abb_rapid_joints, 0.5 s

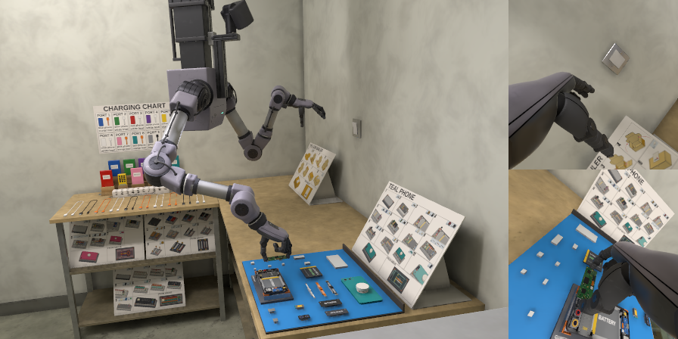R joints -20 47 98 53 -39 -14, 384 -484 80, 0 0 -100, 97 26 0, 41, tips 15 8 124, 24 85 126, 5 43 72, -11 40 64, -27 38 57. L joints 18 14 140 0 -100 0, 480 345 444, 35 24 -91, -94 1 -35, 96, tips 15 12 123, 26 -105 124, 5 -106 125, -16 -106 122, -40 -102 103. Torso joints 570. Base. Camera 554 -1721 665, -18 96 -22, 98 17 -5
T_ROB_R: MoveAbsJ [-20.1,46.9,98.3,53.4,-39.2,-13.6], vmax, fine, tool0;
T_ROB_R: g_MoveTo 40.7;
T_ROB_R: Set_thumb [15.1,8.3,124.0];
T_ROB_R: Set_index [23.9,84.5,125.5];
T_ROB_R: Set_middle [5.0,43.5,71.6];
T_ROB_R: Set_ring [-11.4,40.1,63.5];
T_ROB_R: Set_little [-27.1,37.6,57.5];
T_ROB_L: MoveAbsJ [18.2,14.0,139.9,0.3,-100.2,0.1], vmax, fine, tool0;
T_ROB_L: g_MoveTo 96.0;
T_ROB_L: Set_thumb [15.0,12.0,123.1];
T_ROB_L: Set_index [25.9,-105.4,124.4];
T_ROB_L: Set_middle [5.0,-106.2,125.3];
T_ROB_L: Set_ring [-16.1,-106.3,121.7];
T_ROB_L: Set_little [-39.7,-102.0,103.2];
Set_torso [569.7];
Set_base [0.0,0.0,0.0];

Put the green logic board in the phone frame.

T_ROB_R: MoveAbsJ [-21.5,50.8,90.9,66.1,-33.8,-24.5], vmax, fine, tool0;
T_ROB_R: g_MoveTo 38.1;
T_ROB_R: Set_thumb [15.2,10.3,124.0];
T_ROB_R: Set_index [24.0,83.2,125.5];
T_ROB_R: Set_middle [5.0,43.5,71.8];
T_ROB_R: Set_ring [-11.3,40.1,63.4];
T_ROB_R: Set_little [-27.0,37.6,58.1];
T_ROB_L: MoveAbsJ [18.2,13.9,139.9,0.1,-100.2,0.0], vmax, fine, tool0;
T_ROB_L: Set_thumb [15.0,11.9,123.1];
